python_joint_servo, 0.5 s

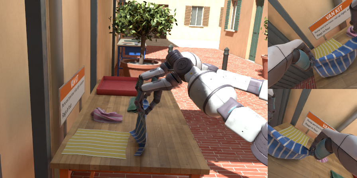R joints 134 42 -78 96 58 -77 55, 899 -150 1062, 19 0 -98, 98 1 19, 0, tips 20 52 152, 28 68 154, 6 66 153. L joints 128 35 -70 95 53 -84 54, 901 91 1064, 20 0 -98, -98 2 -20, 0, tips 21 -52 151, 30 -70 154, 6 -69 152. Torso joints 270. Base. Camera 963 1219 1459, -1 -97 -26, -100 -1 4
right.servo_j([2.335, 0.728, -1.362, 1.681, 1.018, -1.352, 0.952])
right.gripper.move(0.000)
right.move_thumb(0.020, 0.052, 0.152)
right.move_index(0.028, 0.068, 0.154)
right.move_middle(0.006, 0.066, 0.153)
left.servo_j([2.235, 0.607, -1.218, 1.657, 0.916, -1.460, 0.944])
left.gripper.move(0.000)
left.move_thumb(0.021, -0.052, 0.151)
left.move_index(0.030, -0.070, 0.154)
left.move_middle(0.006, -0.069, 0.152)
torso.move(0.270)
base.move(0.000, 0.000, 0.000)

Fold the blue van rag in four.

right.servo_j([2.386, 0.757, -1.351, 1.753, 0.997, -1.370, 0.989])
right.move_thumb(0.025, 0.073, 0.143)
right.move_index(0.029, 0.053, 0.148)
right.move_middle(0.006, 0.061, 0.151)
left.servo_j([2.283, 0.632, -1.208, 1.734, 0.893, -1.493, 0.995])
left.move_thumb(0.024, -0.072, 0.143)
left.move_index(0.029, -0.055, 0.148)
left.move_middle(0.006, -0.065, 0.151)
torso.move(0.269)
